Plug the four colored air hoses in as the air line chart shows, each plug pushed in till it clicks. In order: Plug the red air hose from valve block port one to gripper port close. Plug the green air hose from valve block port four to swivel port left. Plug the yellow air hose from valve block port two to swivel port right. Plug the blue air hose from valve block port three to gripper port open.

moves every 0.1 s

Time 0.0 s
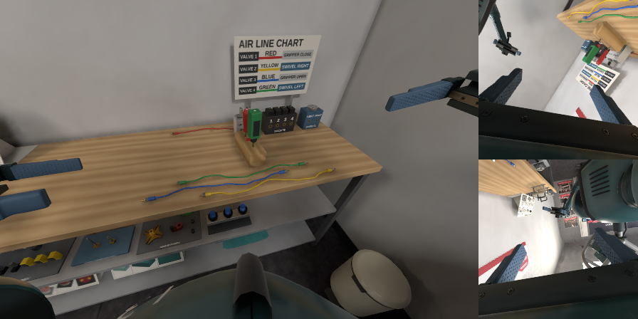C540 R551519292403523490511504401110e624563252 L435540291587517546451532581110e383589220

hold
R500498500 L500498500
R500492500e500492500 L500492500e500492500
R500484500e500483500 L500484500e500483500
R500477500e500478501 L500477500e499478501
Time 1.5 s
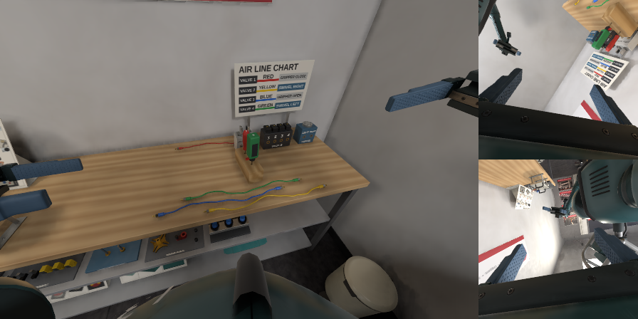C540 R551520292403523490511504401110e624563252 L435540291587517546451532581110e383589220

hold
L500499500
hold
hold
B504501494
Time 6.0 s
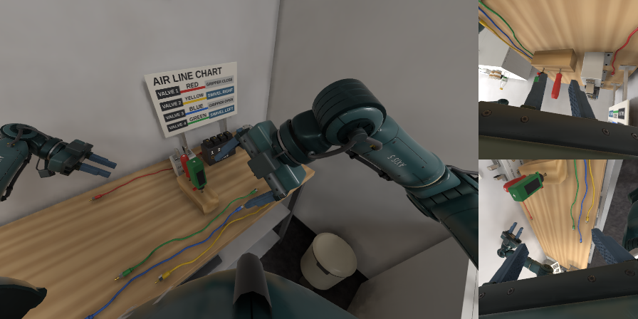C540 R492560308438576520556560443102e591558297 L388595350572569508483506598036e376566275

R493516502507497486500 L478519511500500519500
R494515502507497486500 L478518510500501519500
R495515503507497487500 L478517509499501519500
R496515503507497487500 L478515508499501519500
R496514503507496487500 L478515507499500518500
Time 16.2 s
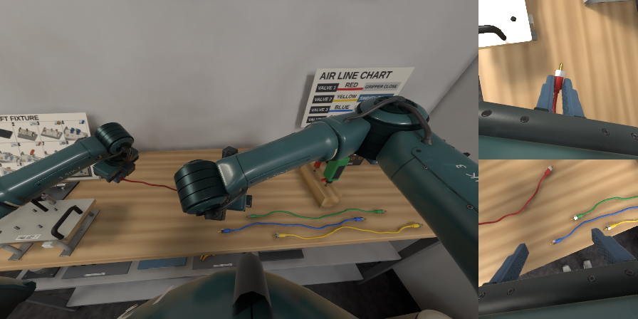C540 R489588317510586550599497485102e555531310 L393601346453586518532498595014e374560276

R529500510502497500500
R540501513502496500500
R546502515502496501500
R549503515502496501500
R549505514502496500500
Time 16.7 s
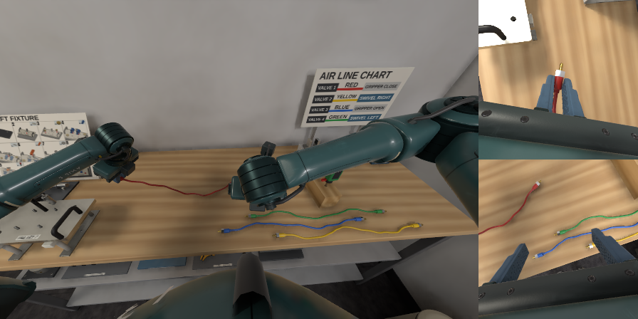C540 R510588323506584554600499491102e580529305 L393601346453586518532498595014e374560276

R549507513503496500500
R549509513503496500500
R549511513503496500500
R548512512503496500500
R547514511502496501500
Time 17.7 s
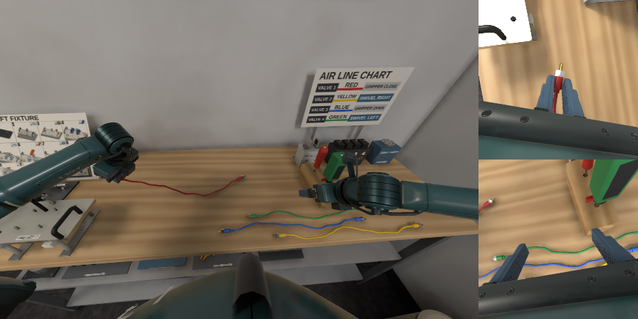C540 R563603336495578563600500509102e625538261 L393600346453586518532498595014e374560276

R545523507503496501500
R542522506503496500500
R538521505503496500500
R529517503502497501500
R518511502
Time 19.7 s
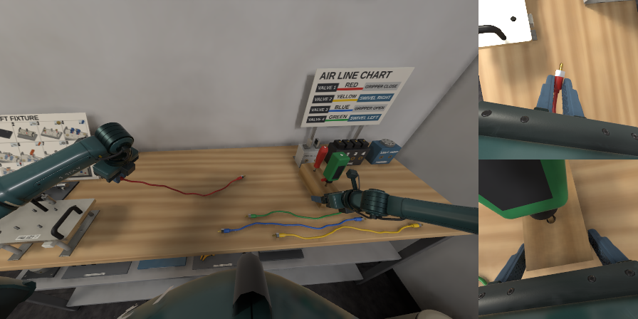C540 R583631352489574566599500516092e623548264 L393600346453586518532498595014e374560276

R500500500500500500460
R500500500500500500460
R500500500500500500460
R500500500500500500460
R499500500500500500460
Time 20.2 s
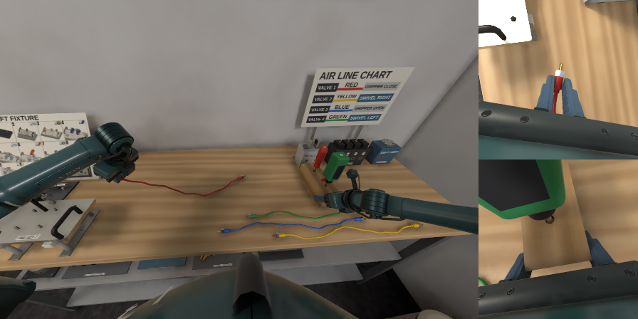C540 R584631352490574566599500516070e623548264 L393600346453586518532498595014e374560276

R498500500500500500490
R498500500500500500490
R496500500500500500490
R494500500
R494500500
hold
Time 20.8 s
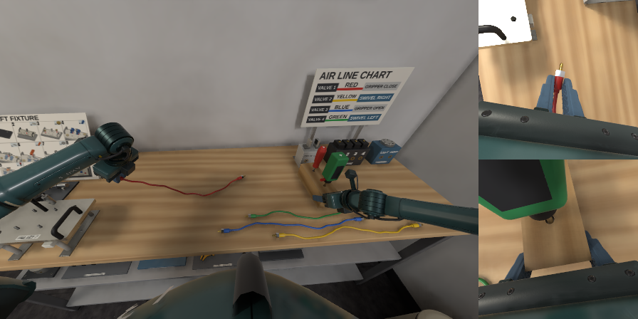C540 R583631352490574566599500515070e623549265 L393600346453586518532498595014e374560276

hold
R495500501
R491500501
R485500501
R481500501
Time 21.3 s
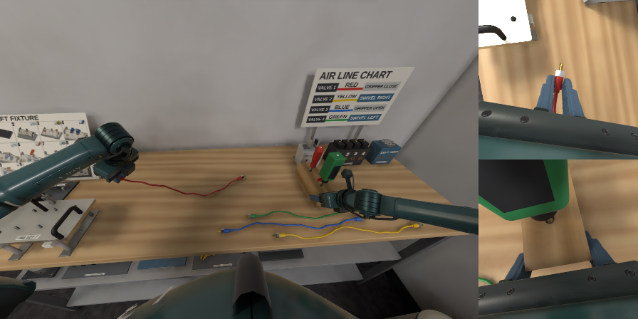C540 R579631353490574566599500515070e622549266 L393600346453586518532498595014e374560276

R475500502
R471500502
R470500503
R472500504
R473500507
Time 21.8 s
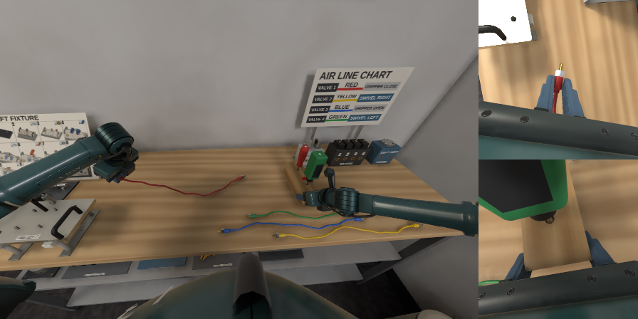C540 R564631355490574566599500515070e618553273 L393600346453586518532498595014e374560276

R475500511
R478500516
R481500520
R483500522e483500520
R483501522500499500500e482498520
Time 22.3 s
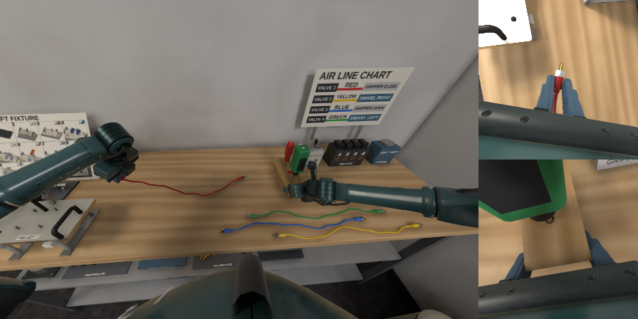C540 R553631365490574566599500516070e609555283 L393600346453586518532498595014e374560277

R485501520
R488501516
R492501511
R495501507500499500526
R497501504
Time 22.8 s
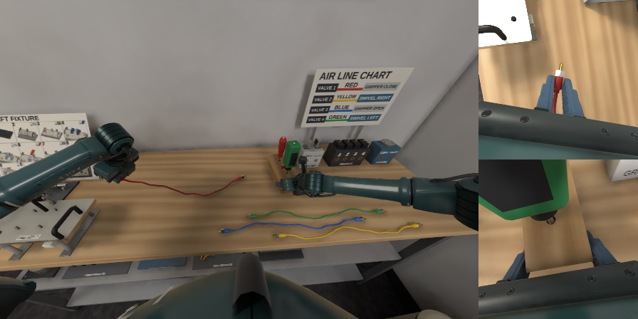C540 R548631371489574566599500517079e603555290 L393601346453586518532498595014e374560276

hold
hold
hold
hold
R500499499
R501494495
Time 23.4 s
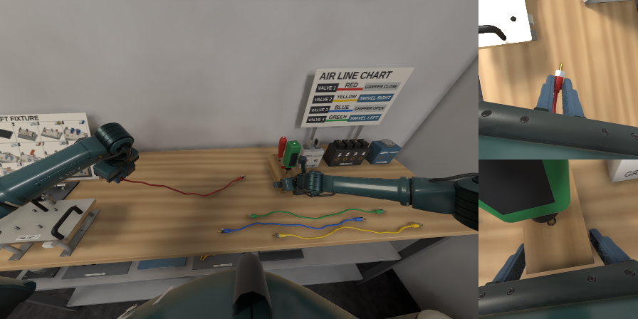C540 R548631371489574566599500517096e603555290 L393601346453586518532498595014e374560276

R502487489
R504478481
R505473477
R504477480
R503484486
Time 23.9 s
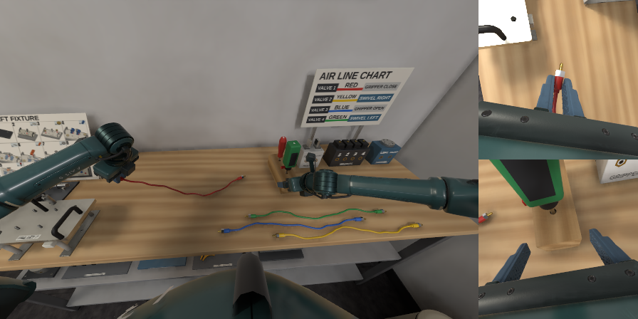C540 R550620362489574566599500517096e610549284 L393601346453586518532498595014e374560276

R501492493
R500497498
hold
hold
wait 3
R501501500
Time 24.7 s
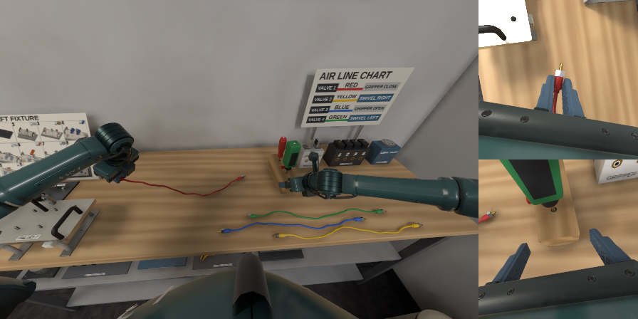C540 R550618360489574566599500517096e612548282 L393601346453586518532498595014e374560276

hold
hold
hold
R495497501500502500460
R489494502499505500460
R480492503499509500460
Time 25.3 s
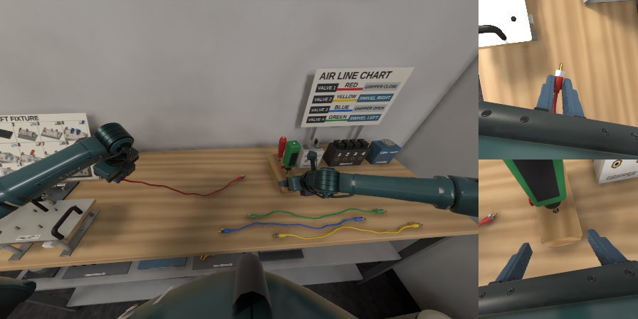C540 R548617360491575566599500513085e610549284 L393601346453586518532498595014e374560276

R472490505499512500462
R466491508498513500500
R463493510498514500500
R461497512499515500500
R460500515499515500500
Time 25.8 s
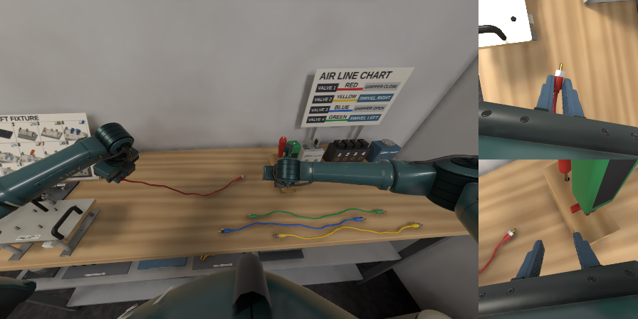C540 R530613365508576564599500488047e591551299 L393601346453586518532498595014e374560276

R461504517498514500500
R461506518498513500500
R461508520499513500500
R462510522499512500500
R464511522499511500500
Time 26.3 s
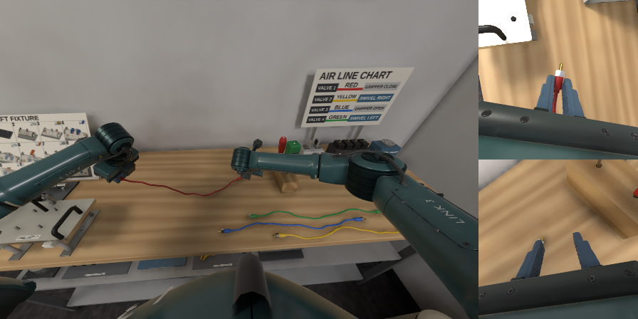C540 R509617376523578557593500463047e559557308 L393601346453586518532498595014e374560276

R469511521500509500500
R478508515500507501500
R486505509500504501500
R494502505
hold
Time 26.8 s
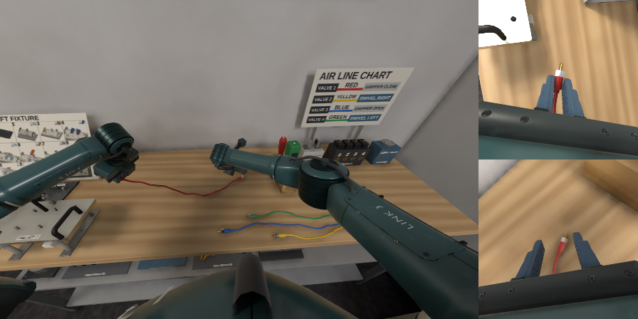C540 R498621382529579554588500452047e537559306 L393601346453586518532498595014e374560276

hold
hold
hold
R502508501
R504518501500501500500
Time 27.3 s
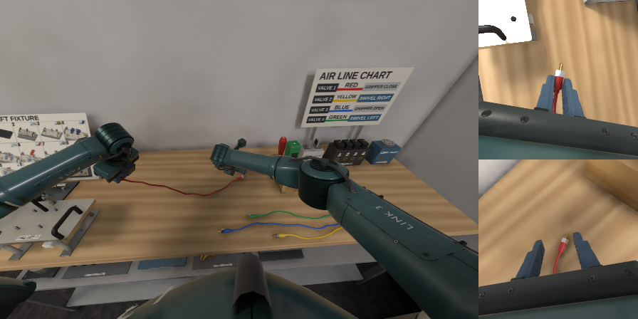C540 R498622383529579554588500453047e537560306 L393601346453586518532498595014e374560276

R505526500
R504528500
R503523499
R500515499
R500506500
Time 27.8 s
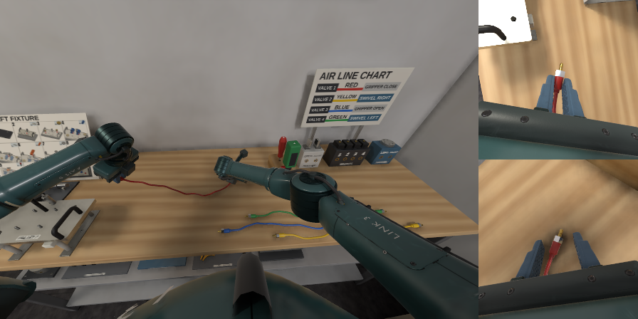C540 R500634383530579554588500452047e533566302 L393601346453586518532498595014e374560276

R500502500
hold
hold
R499502499500499500500
R498504499500498500460
R499503499500498500460
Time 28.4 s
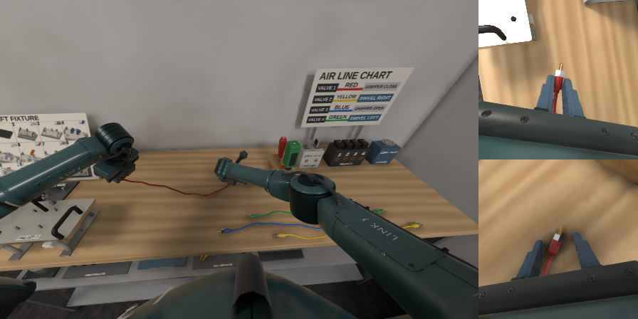C540 R500635383529579554588500453047e533566302 L393601346453586518532498595014e374560276

R500502500500499500460
hold
hold
hold
R500502499499500500460
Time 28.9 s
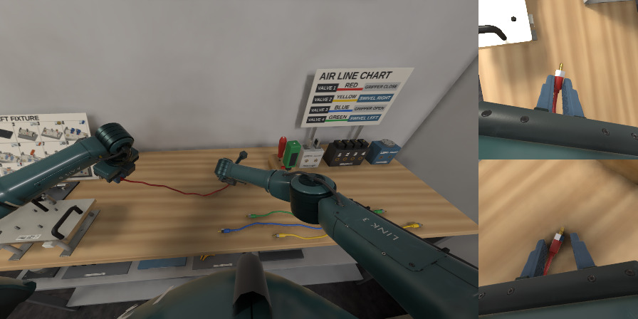C540 R500635383528579555589500454035e533566302 L393601346453586518532498595014e374560277

R501502499499500500466
hold
hold
hold
hold
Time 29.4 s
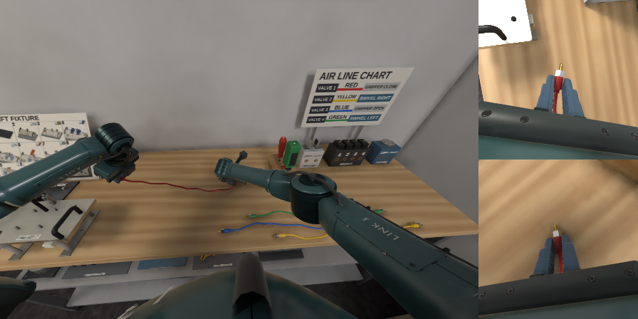C540 R500635383528579555589500454013e534566302 L393601346453586518532498595014e374560277

R501501500
R501497500 L500499500500501500500
R502490500 L499497499501502499500
R502478498500498500500 L498493498502503499500
R502470493500497501500 L499490497502504498500
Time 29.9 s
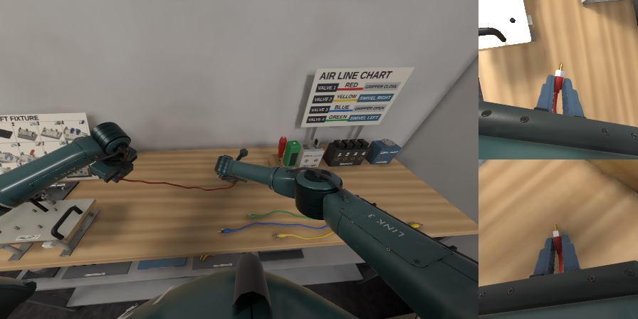C540 R500631382527579555589500455013e538564304 L393599346454586521535496594014e373559275

R504466485499496501500 L501488495502506497500
R506464477499495501500 L504486494503507497500
R509464471499494501500 L509485492504508497500
R510465468499494502500 L514486490504508496500
R510466467498494502500 L519486489503508496500
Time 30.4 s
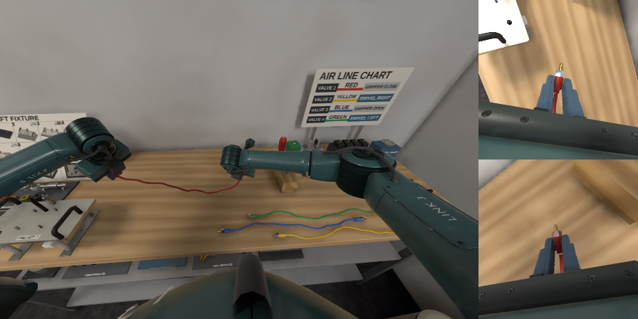C540 R503612369520580556593502464013e560553308 L396592342463587532546488588014e368554268

R509466466498493501500 L525487489503509497500
R508467465499493501500e529485497 L530488489504509497500
R506469465498494501500e525488496 L534489489504508496500
R504470464498493501500 L539491490503508496500
R501472463499493502500 L541493491503508496500
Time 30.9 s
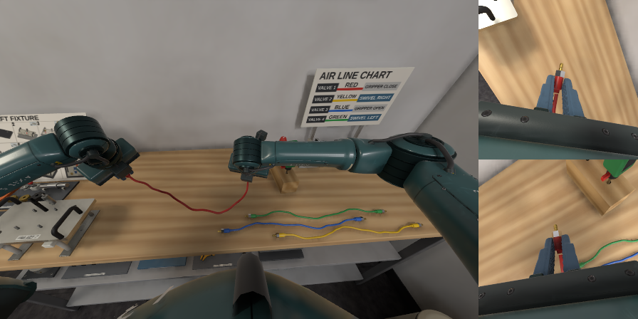C540 R507595350510582556597504477013e575545307 L413585336475587543558479578014e368554269

R498476463499494502500 L541496493503508497500
R496479467499495501500 L538498495503506497500
R496485475498496500500 L529499497502504498500
R496490484499498500500 L518499499501503499500
R497496492 L508500500500502499500
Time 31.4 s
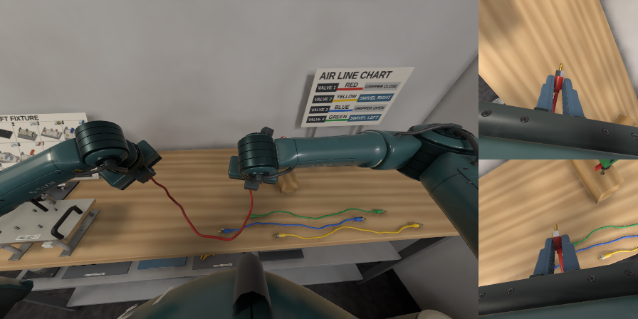C540 R505585334504583555599505485013e578540306 L431584333483586549565473571014e374559278

hold
hold
R500500500 L500500500
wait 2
L501500500
hold
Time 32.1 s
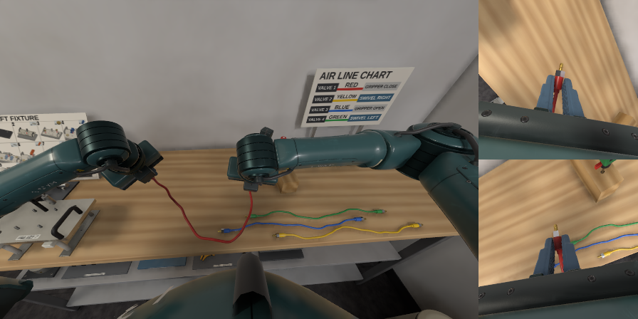C540 R505585334504583555599505485013e578540306 L432584333484586549565472570014e375559278

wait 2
B500499500
B501497499
B502494499
B502490499
B502487499
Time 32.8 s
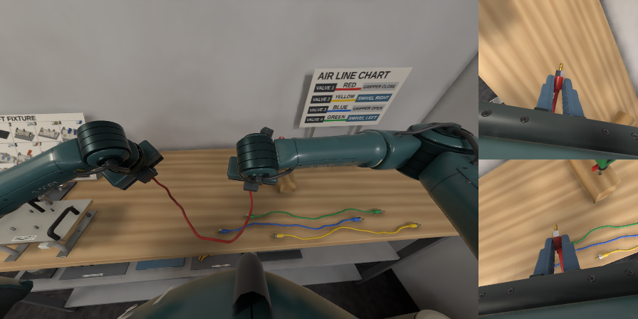C540 R505585334504583555599505485013e578540306 L432584333484586549565472570014e375559278

L501500500 B503485498
B504482498
B505479498
B506476497
B506474497
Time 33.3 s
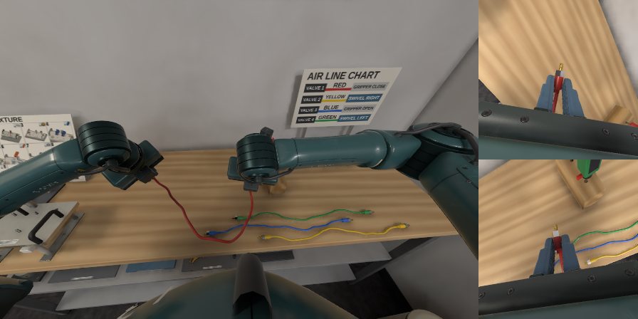C540 R505585334504583555599505485013e578540306 L432584333484586549565472570014e375559278

B506472497
B507470496
B507467496
B507465496
B508464496
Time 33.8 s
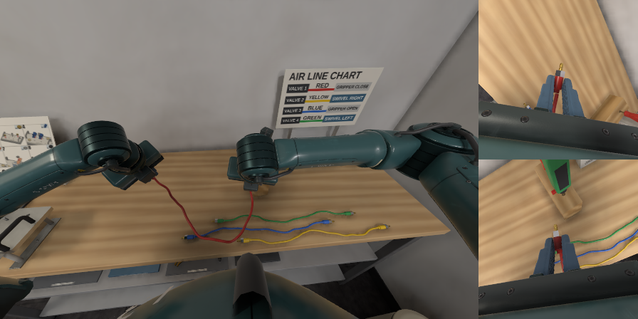C540 R505585334504583555599505485013e578540306 L432584333484586549566472570014e375559278

B508464496
B508463496
B509462496
B509461495
B509460495
